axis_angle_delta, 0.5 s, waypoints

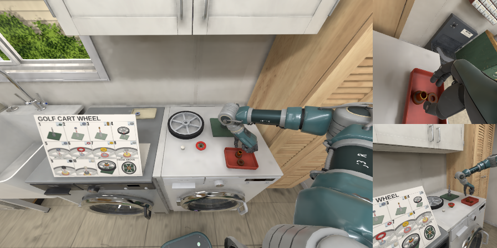R 396 -389 932, -1 -3 -100, -64 -77 3, 40, tips 16 19 125, 23 74 125, 6 74 125, -10 40 66, -21 39 60. Base. Camera 131 -27 1452, 68 -19 -71, -27 -96 0

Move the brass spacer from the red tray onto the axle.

position: 0.0 -0.1 -3.6; rotation: 0.81 0.10 0.57 0.1; gripper: 3.1; thumb: -0.1 0.6 -0.1; index: 0.0 -0.4 0.0; middle: 0.0 -0.4 0.0; ring: 0.0 0.0 0.0; little: 0.1 0.0 -0.1
base: 0.0 0.0 0.0
